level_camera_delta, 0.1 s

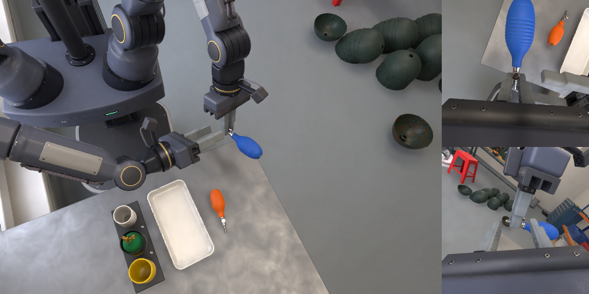R 12 655 330, 82 17 54, 51 -64 -58, 50. L 50 667 351, 5 94 -34, -73 -20 -66, 10. Camera 780, 5 91 41, 100 -5 0

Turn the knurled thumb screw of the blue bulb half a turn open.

R503501502500500499500 L500500500500500500490
